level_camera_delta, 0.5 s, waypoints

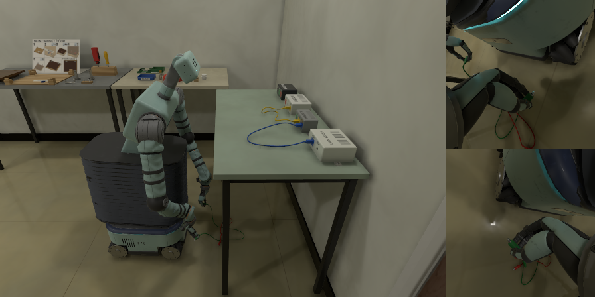R -149 1166 1014, 56 78 -28, -50 59 63, 8, tips 12 29 104, 20 50 106, 5 49 105. L -127 1194 1324, 20 96 21, 38 -27 88, 7, tips 13 -27 105, 20 -47 105, 6 -46 105. Base. Camera 1343, 0 50 87, 100 0 0

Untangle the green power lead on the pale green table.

R508498482518485516492t501511496i499496499m500494497 L500500500500500500493t502487496i499505498m499506498 B500500500
